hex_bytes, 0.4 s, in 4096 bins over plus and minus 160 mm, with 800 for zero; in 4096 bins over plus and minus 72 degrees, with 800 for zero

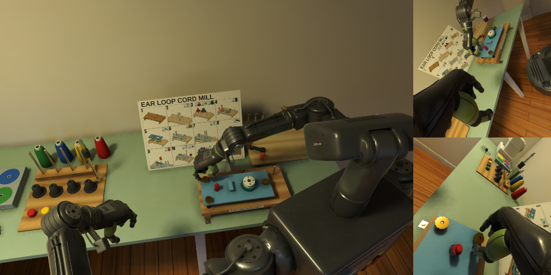R -32 905 683, 1 100 1, -100 1 2, 18, tips 16 24 124, 15 70 126, 7 44 74, -10 40 66, -21 39 59. L -254 774 404, 1 100 0, -61 0 -79, 25, tips 15 -19 125, 15 -74 125, 7 -44 74, -10 -41 66, -21 -39 60. Base. Camera 1770, -2 71 70, 100 3 0

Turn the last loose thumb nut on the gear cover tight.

7F580384E7F38015D7E717FE83780D8017BD801800800800800800800800800800800800800800800800BE3800800800800800800800800800800800800800800800800800800
